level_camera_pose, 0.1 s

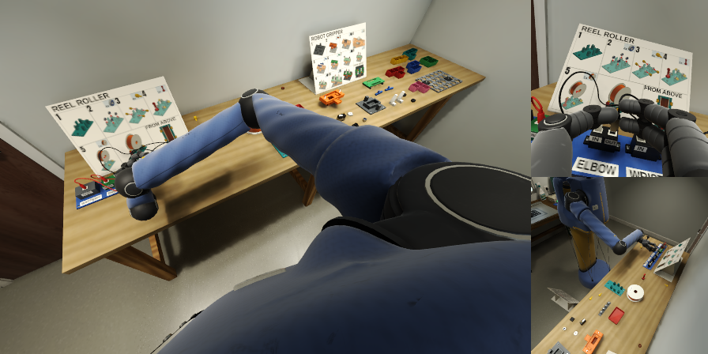R -509 597 502, -50 12 86, 84 -17 51, 1, tips 0 -14 159, 15 8 159, -15 11 161. Base. Camera 1556, 0 82 57, 100 0 0
R373649375450512586584483551001t500500500i500500500m500500500 B500500500

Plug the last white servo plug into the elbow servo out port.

R371651379451508587585480549000t500504498i500499500m500497499
